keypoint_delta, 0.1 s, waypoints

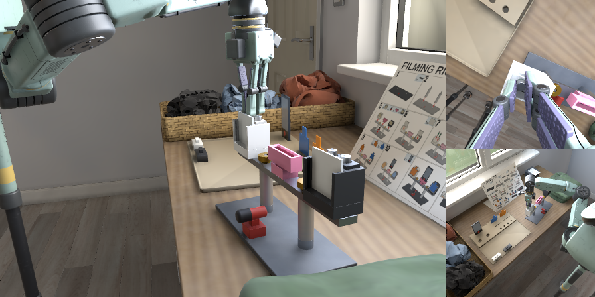R 49 168 843, 0 100 0, 68 0 -74, 11. Base. Camera 376, -1 29 96, 100 5 0

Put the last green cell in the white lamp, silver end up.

R501505501505500490491500506 B500500500
